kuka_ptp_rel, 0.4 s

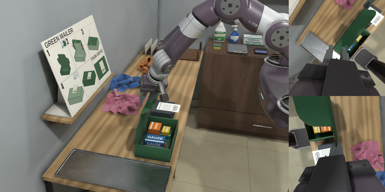R joints 7 65 12 61 38 44 -127, 602 -158 183, 13 42 -90, 99 -1 14, 2. L joints -3 41 9 94 56 21 -112, 577 93 288, 36 -32 -88, -87 -46 -19, 27. Torso joints 947. Base. Camera 343 1039 841, 22 -85 -49, -97 -25 0

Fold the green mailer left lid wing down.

R: PTP_REL {A1 0.08, A2 0.01, A3 0.02, A4 -0.01, A5 0.05, A6 0.04, A7 -0.12}
R: GRIP(0.0)
L: PTP_REL {A1 10.72, A2 7.85, A3 3.82, A4 -11.77, A5 -1.24, A6 11.09, A7 -30.63}
